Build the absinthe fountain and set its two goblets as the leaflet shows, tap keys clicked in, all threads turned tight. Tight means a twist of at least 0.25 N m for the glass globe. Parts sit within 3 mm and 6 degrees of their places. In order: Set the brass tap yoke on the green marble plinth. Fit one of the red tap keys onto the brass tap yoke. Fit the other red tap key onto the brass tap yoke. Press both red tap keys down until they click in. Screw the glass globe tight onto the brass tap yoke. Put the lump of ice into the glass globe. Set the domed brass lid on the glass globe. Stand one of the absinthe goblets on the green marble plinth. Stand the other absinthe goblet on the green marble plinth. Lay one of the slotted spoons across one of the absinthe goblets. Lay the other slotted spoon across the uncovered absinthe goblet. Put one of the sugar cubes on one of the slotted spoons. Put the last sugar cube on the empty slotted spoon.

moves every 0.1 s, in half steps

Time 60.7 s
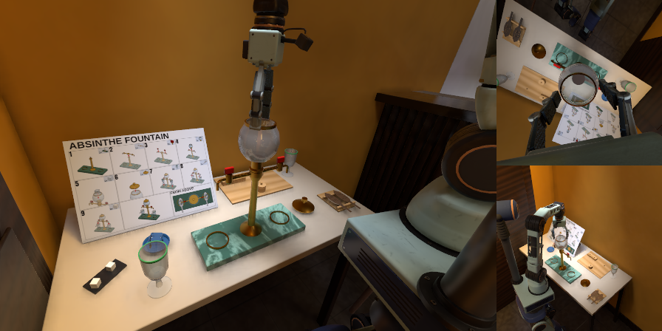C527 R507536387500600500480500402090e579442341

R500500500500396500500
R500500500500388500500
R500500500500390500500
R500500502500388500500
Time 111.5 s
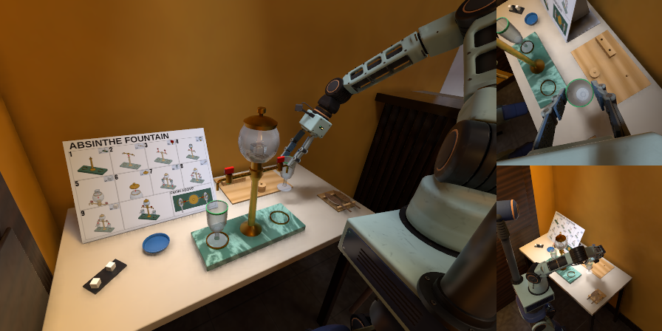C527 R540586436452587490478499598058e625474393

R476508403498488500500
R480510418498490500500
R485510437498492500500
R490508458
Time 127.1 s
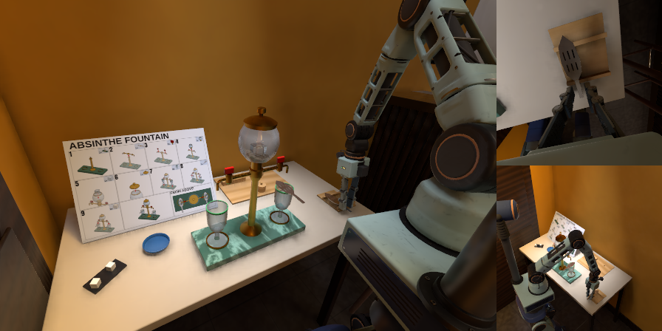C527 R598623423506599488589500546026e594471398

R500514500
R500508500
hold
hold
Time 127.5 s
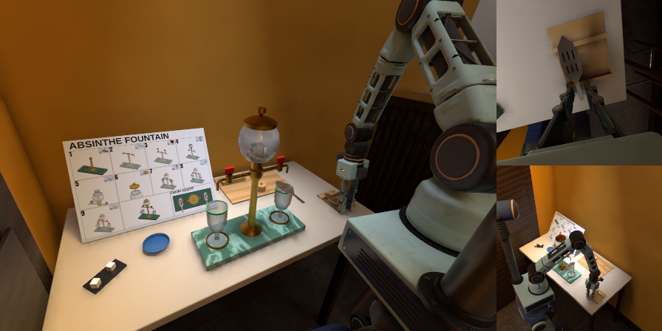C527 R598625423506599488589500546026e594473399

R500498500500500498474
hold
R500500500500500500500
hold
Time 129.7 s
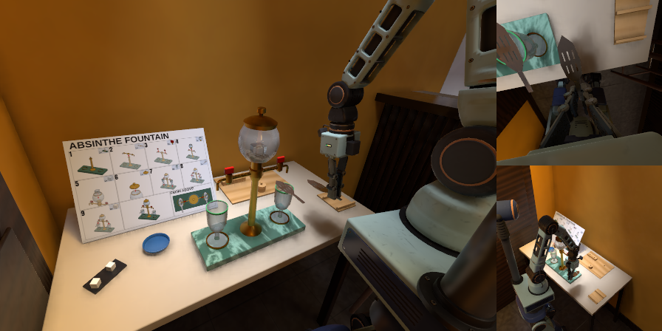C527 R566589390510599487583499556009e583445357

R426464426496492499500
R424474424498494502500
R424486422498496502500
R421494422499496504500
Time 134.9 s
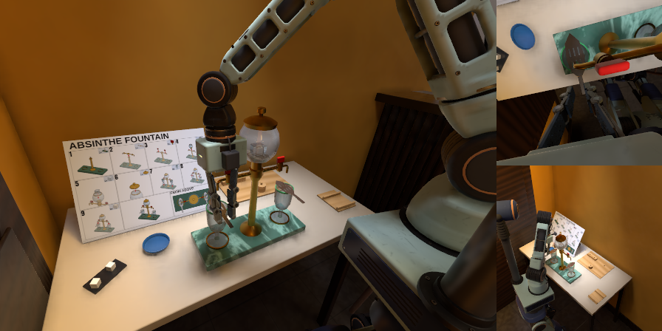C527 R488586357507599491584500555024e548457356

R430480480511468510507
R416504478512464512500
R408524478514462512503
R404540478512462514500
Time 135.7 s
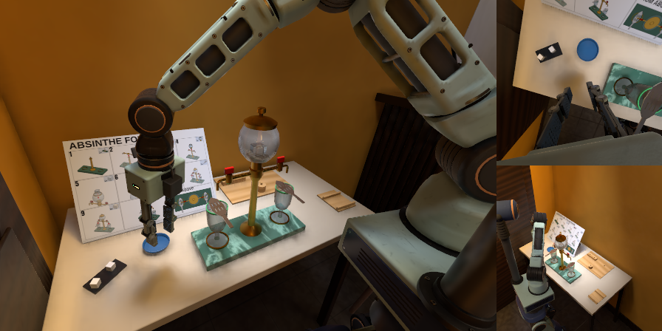C527 R450596347489599506544499590037e528472350

R408550476505462519500
R408552478503464519500
R408550478503464519500
R410550477503464519500
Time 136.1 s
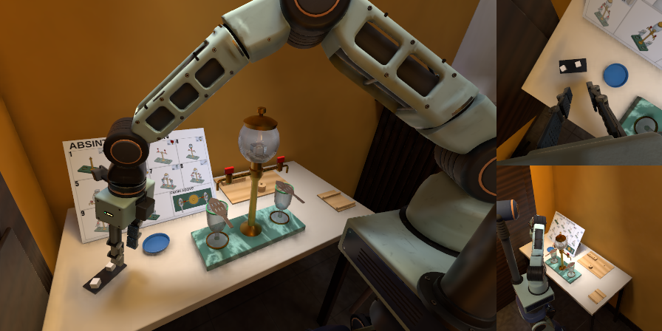C527 R431607342476597505518500598037e518485349

R416550478501466518500
R434544484500474514500
R451538491500482512500
R473526494501490508500
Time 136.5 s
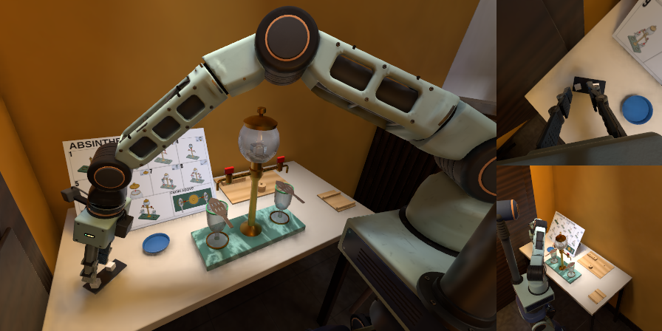C527 R416616338466594500498500600037e511499351

R488518496499494504500
hold
hold
hold
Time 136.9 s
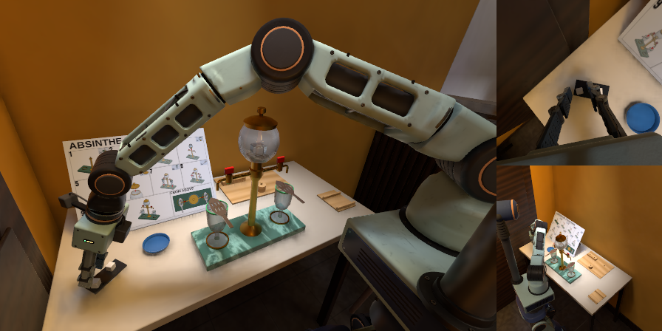C527 R415619337464593498496500600037e511501351

hold
hold
R500506498500500500497
R502512498500498500493
R502522498500496500500
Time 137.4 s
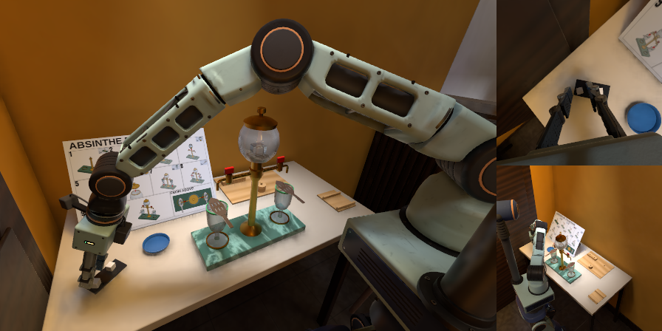C527 R415620337464593498495500600031e510502351

R502524498500496500497
R500522498
R500514498
R500508500
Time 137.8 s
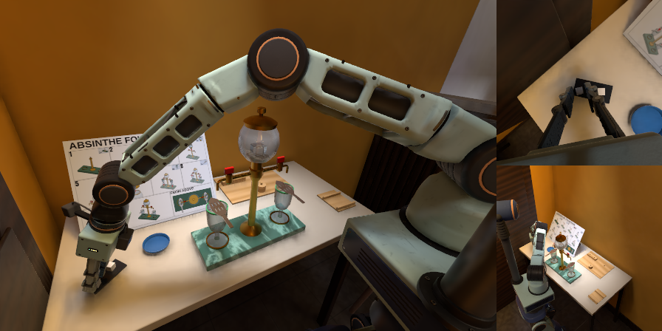C527 R415624337464593498493500600028e509505351

hold
R500500500
R500500500500500500483
hold
R500500500
hold
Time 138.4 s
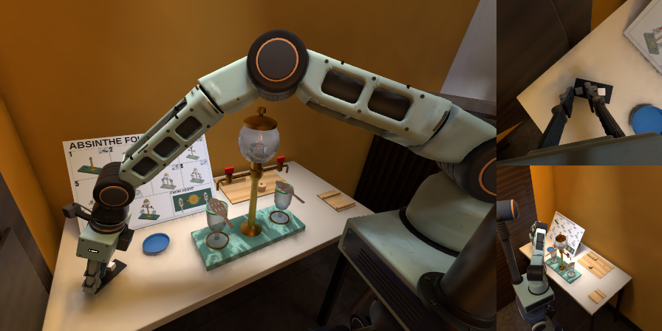C527 R415625337464593498493500600028e509505351

hold
hold
hold
hold
R500500500500500500495
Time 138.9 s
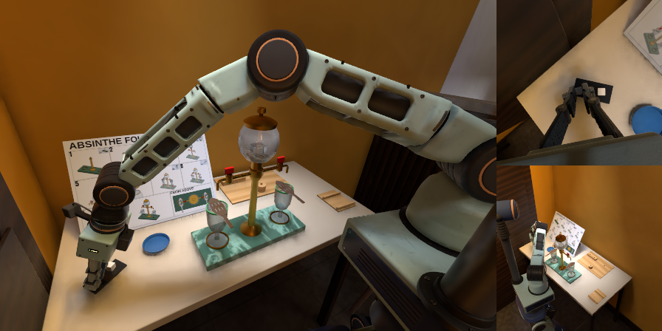C527 R415624337464593498493500600015e509505351

R500500500500500500504
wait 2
R500492500
R502484500
R508472503500510500500
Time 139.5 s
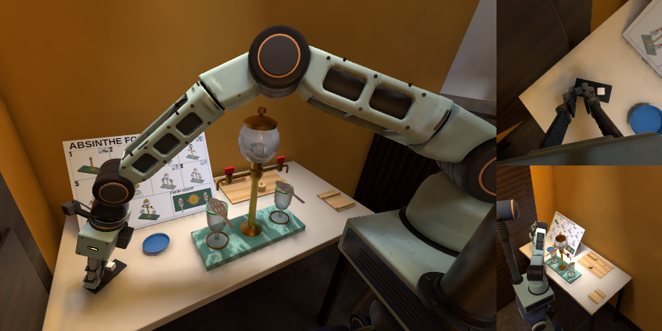C527 R416622337464593498494500600015e510504351

R515462508500522500500
R526458514500538500500
R537458522500554500500
R547458525500566500500
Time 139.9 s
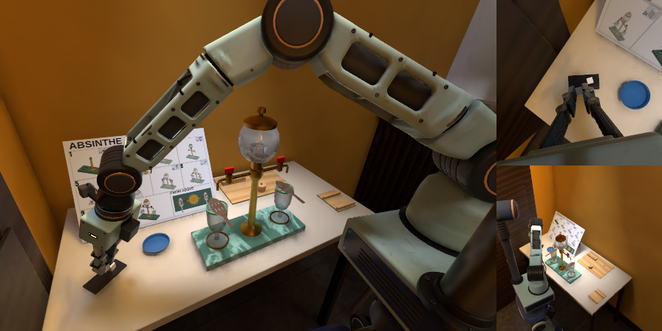C527 R422613341465593509526501596015e513492343

R551460526500572498500
R553464528500574498500
R553464528500576498500e516470446
R553464528500576498500e515476456
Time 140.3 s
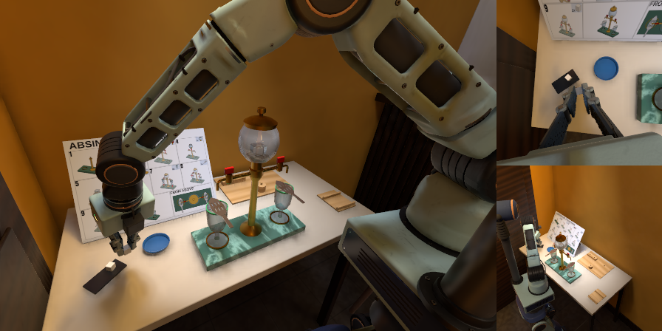C527 R433605347475593525573501568015e517482330

R553464528502576498500e512482461
R553464528500576498500e513486469
R554466528500574498500e509490479
R554464528500574500500
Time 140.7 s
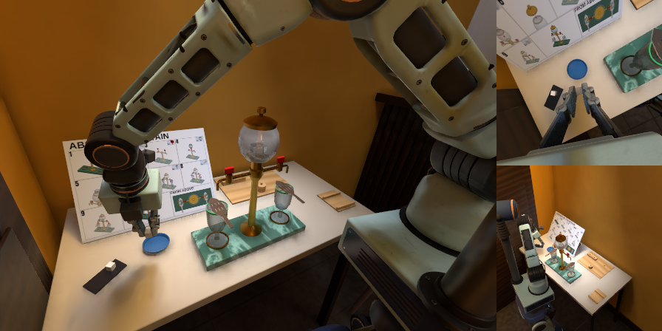C527 R445597353493593535598500519015e520478323

R553464526500576500500
R553466526500576498500
R553466526500574498500
R554468528500574498500
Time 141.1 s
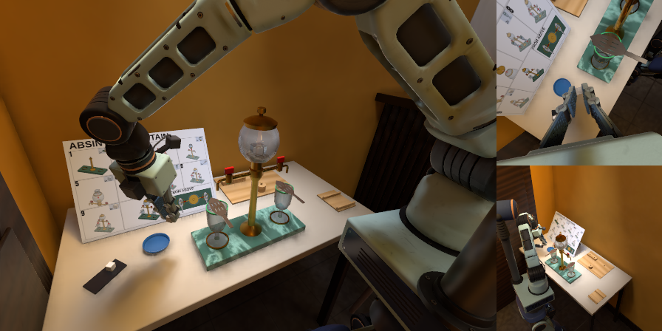C527 R456590359513593533593500464015e521477323

R556470528500574500500
R558474529500572500500
R558478529500566498500
R553486526498554498500
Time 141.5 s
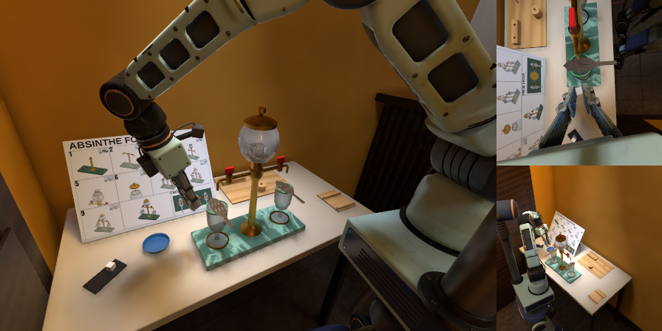C527 R469584365528593523563500422015e522475326

R543492522498542498500
R530496517500524500500
R515500508500510500500
R508502503
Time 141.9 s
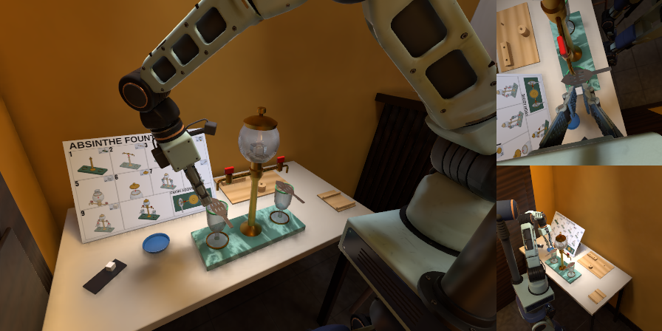C527 R474584368531593518550500413015e524473329

hold
hold
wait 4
R507502505
R517504511500498500500
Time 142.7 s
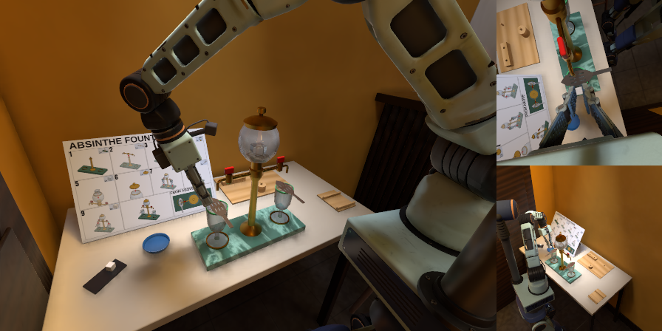C527 R475584368531593518550500413015e524473329

R526506516500496500500
R532508519
R528510514502498500500
R517510509
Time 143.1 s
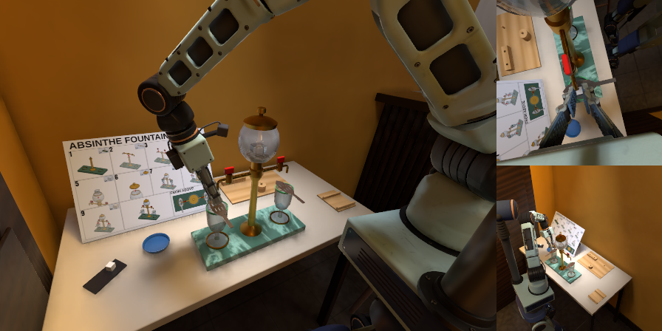C527 R481586372531593519552500415015e526470330

R506510503
R502510502
hold
R500504500
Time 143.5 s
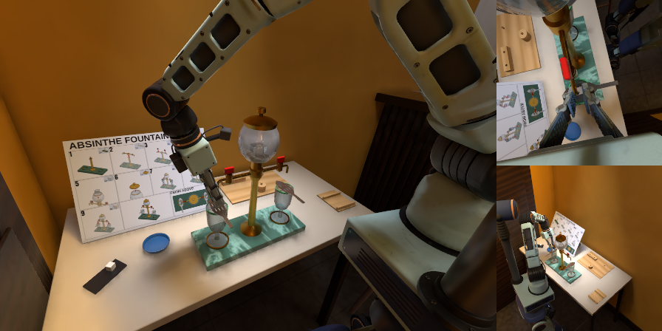C527 R482587372531593519552501415015e526470330

hold
hold
hold
R500500500500500500511
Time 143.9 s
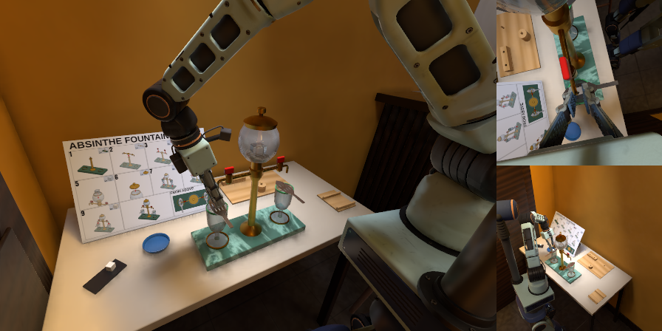C527 R482588372531593519552501415015e526470330

hold
hold
hold
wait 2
R496492497
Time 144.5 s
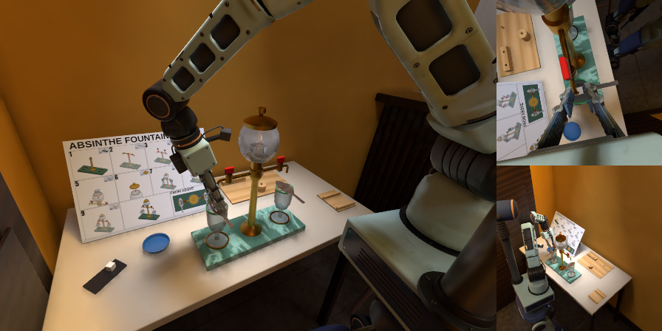C527 R482588372531593519552501415026e526470330

R493484495500498500500
R485478490500490500500
R474478484500480500503
R457488478500462500500
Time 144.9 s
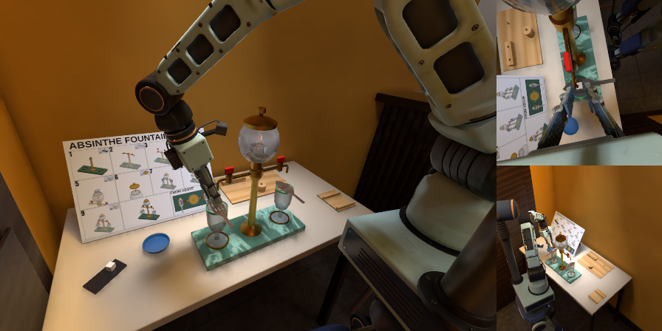C527 R479584370529593521558501419026e527469328

R444502472500442500505
R436520468500426500500
R430530469500418500503
R423540473500414500500
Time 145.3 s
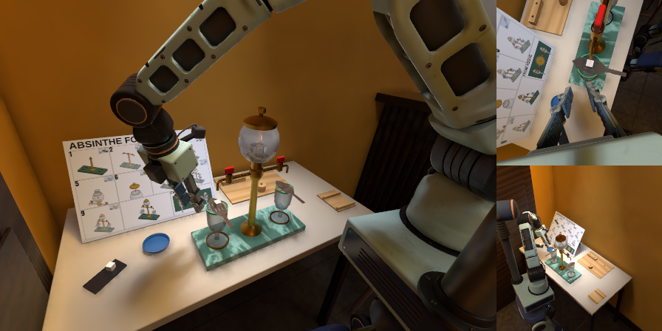C527 R465587364515593532591500458035e525471325

R423544477500414500500
R422546479500414502500
R422546479500412502503
R423548477500412502500
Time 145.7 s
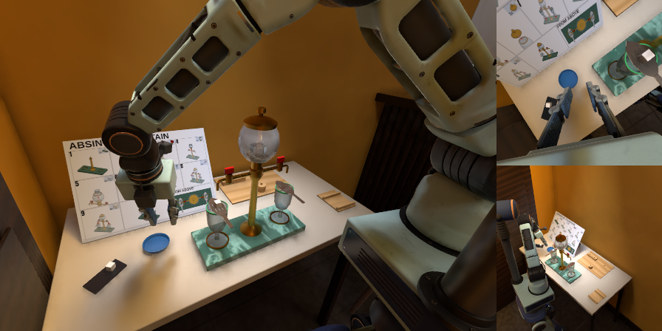C527 R448597359493593535598499521038e522476326

R421548476500412500500
R421548476500412500500
R420548478500414502500
R426550479498418502500
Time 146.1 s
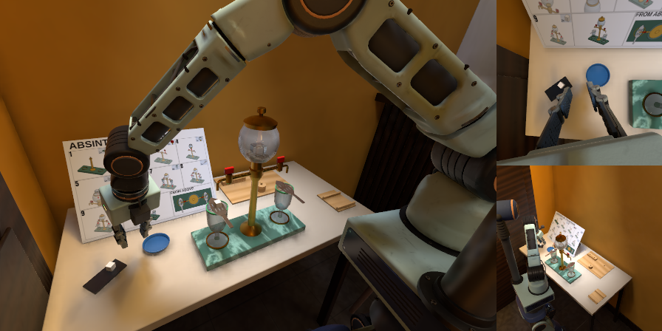C527 R431607353474593524565499576037e516483334

R430548480498422500500
R443542486500436502500
R459536490500452502500
R479526495498474502500
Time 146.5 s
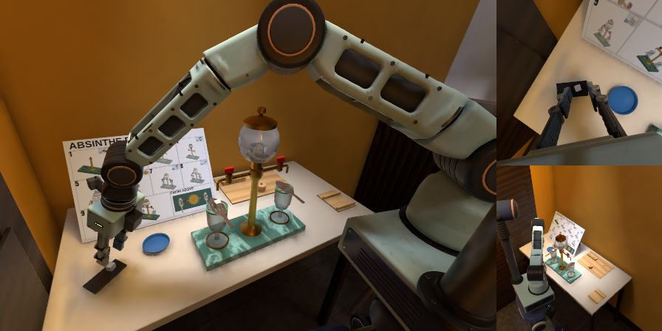C527 R419616349466594509522499598037e512496348

R490516499498490502500
R498508500
R500504500500500500500
hold
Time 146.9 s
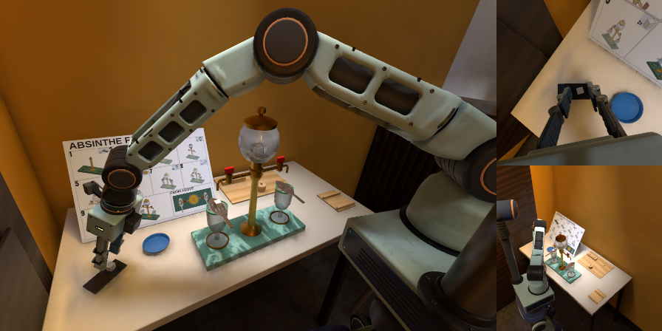C527 R418619349465593506517500599037e511498350

hold
hold
R502504500500500500497
R502510498500500500492
R502520498
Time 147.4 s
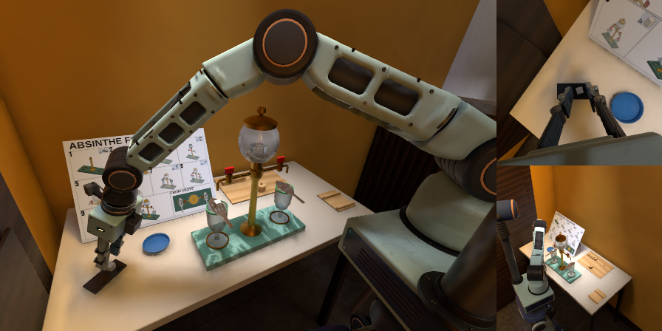C527 R418620349465593506517500599029e511499350

R502526498
R502522500
R500514500
R500506500
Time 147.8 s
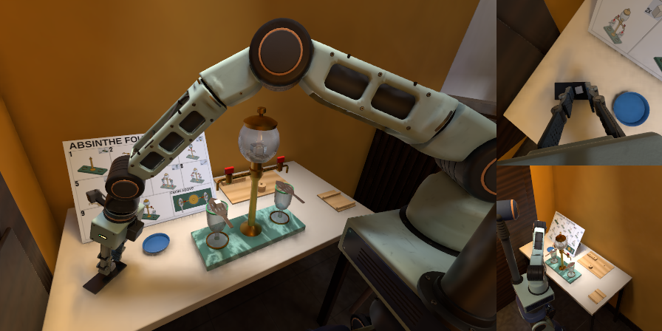C527 R418624349465594506517500598030e510501349

hold
R500500500
R500500500500500502481
hold
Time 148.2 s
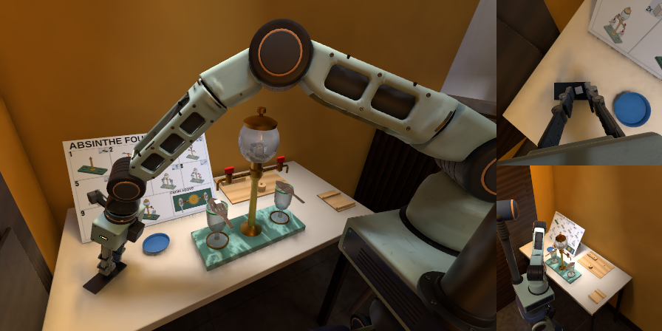C527 R418625349464593506517500598024e510501349

hold
hold
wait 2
R500492500500498498495
R502484502500498498504
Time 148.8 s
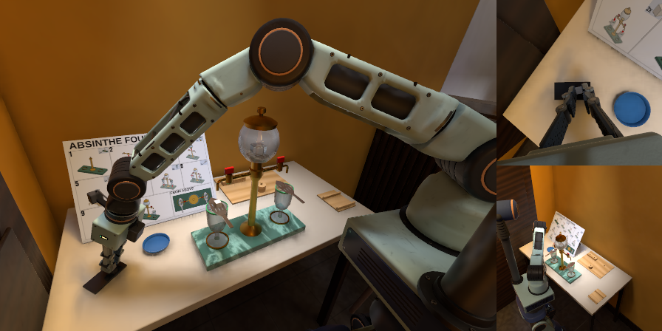C527 R418624348465593506517500599015e510501349

R506468513500496500500
R514458526500492500500
R524446546500484500500
R535444562498478498500e549460582
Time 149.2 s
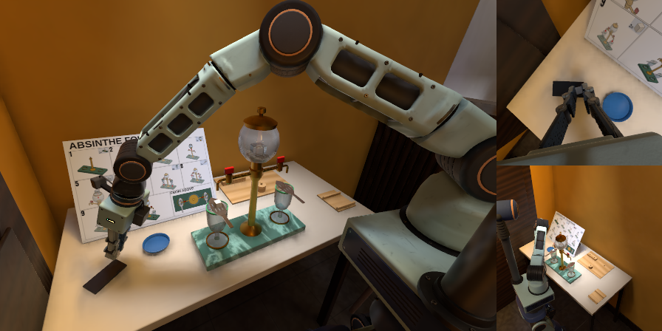C527 R421615354464593504510499599015e515494355

R543442577498472498500e560466600
R548444584500470498500e568472601
R552444584500470498500e571478593
R556446585498470498500e574482588
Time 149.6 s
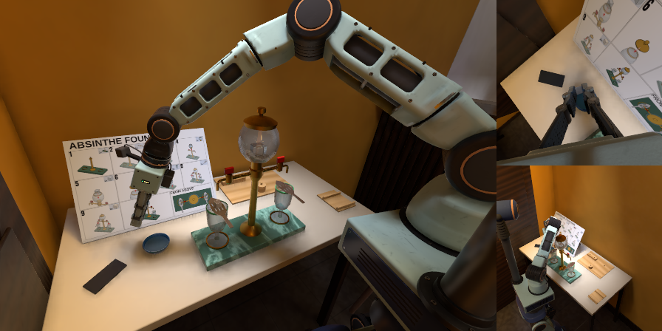C527 R431603371465593497489499599015e529487376

R559450583498472498500e574488577
R562452584500472498500
R565456580500476498500
R572458577498478498500
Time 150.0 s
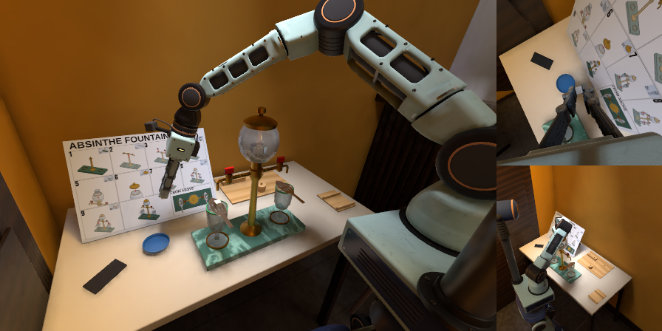C527 R444592389467594490470499595015e545484390

R578464572499480496500
R583466567500484498500
R590470562500486498500
R595472554500490498500
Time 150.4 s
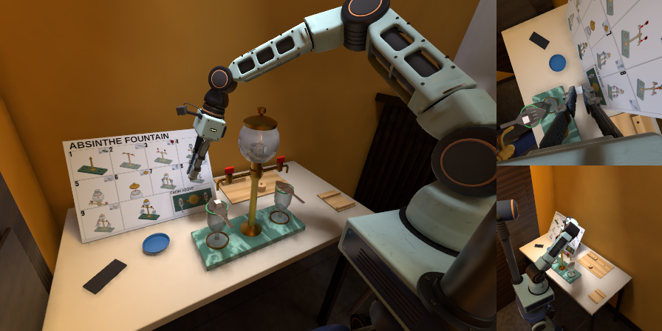C527 R462584404469594486458499591015e562480398

R598480549500492498500e582482518
R603482545500494498500
R607488540498496498500
R608490536498496498500
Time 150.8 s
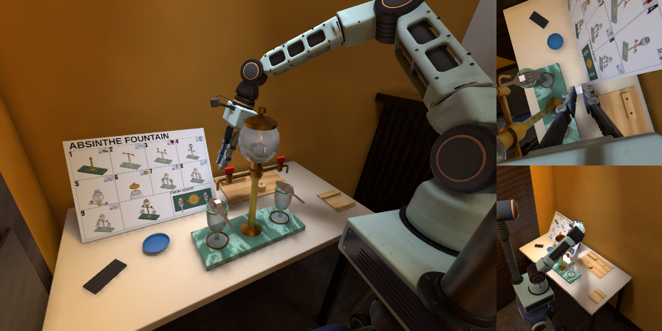C527 R485580414470594485454499589015e581475400

R607494532
R609496528500498498500
R613498519498496498500
R612502508e585490484
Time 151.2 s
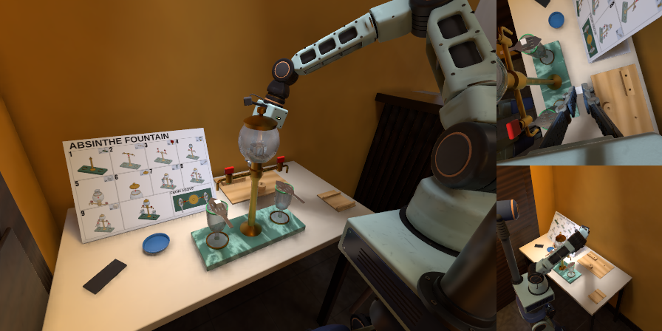C527 R508578420471594484452499588015e599471397

R610508496498498500500
R606510481498498502500
R598514464498498502500
R588516454498498502500
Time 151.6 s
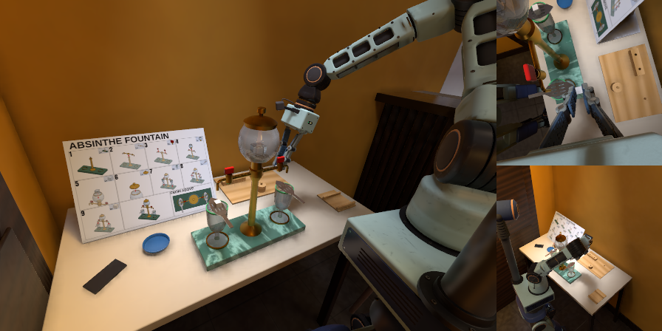C527 R531580416469594483451499587015e618468390

R562516452
R540514459498498500500
R518510472498498500500
R504506484
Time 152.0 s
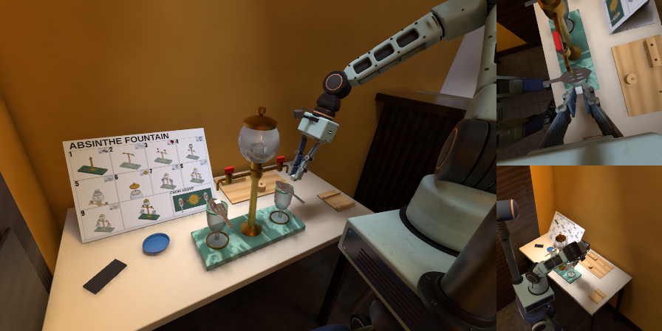C527 R541583408469593483450499586015e625466385

hold
hold
hold
hold
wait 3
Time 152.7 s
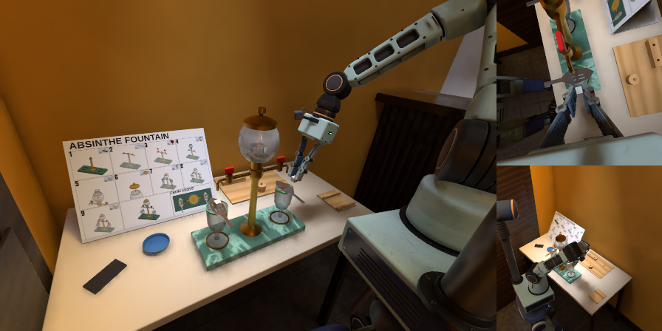C527 R541583407469593482450500586015e624466385

R493502495
R481504489
R468504481
R463506478500502500500
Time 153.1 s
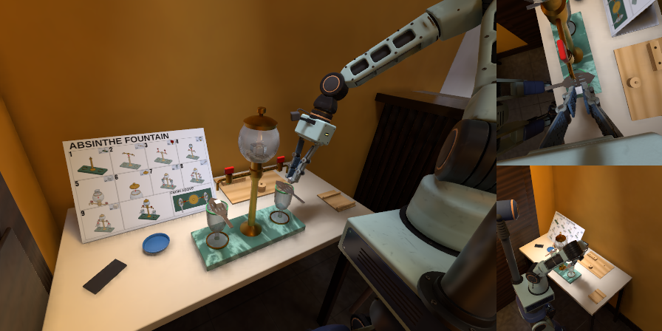C527 R537584405469593482450500586015e622465386

R468508481
R477508489
R491510495
R496510497
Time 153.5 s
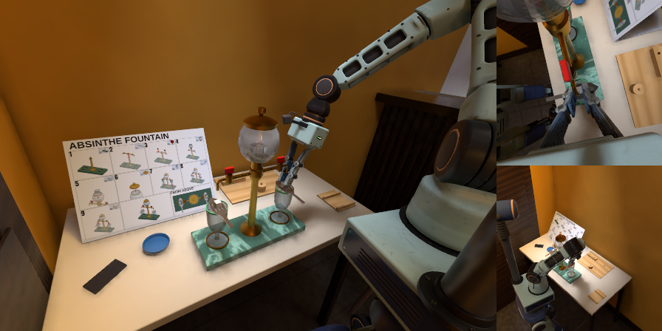C527 R532586402469593482450500587015e617465388

R500508500
R500504500
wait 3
R500500500500500500500
hold
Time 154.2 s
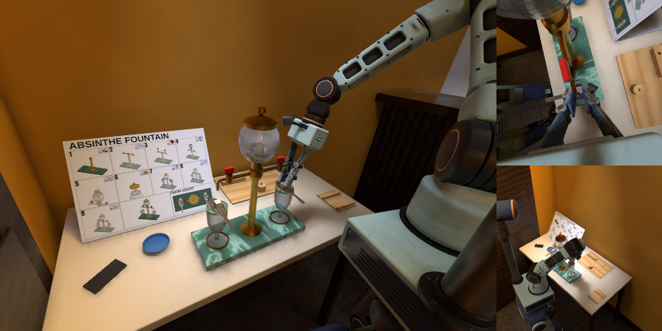C527 R532587402468593482450500587015e617465388

hold
hold
R500500500500500500511
hold
hold
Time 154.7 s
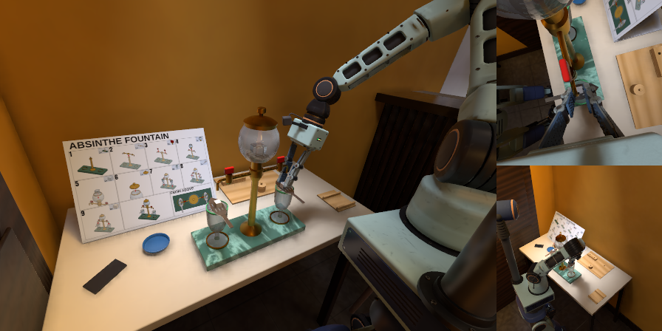C527 R532587402468593482450500587026e617465388

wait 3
R500502500
hold
hold
R498500500500500500484
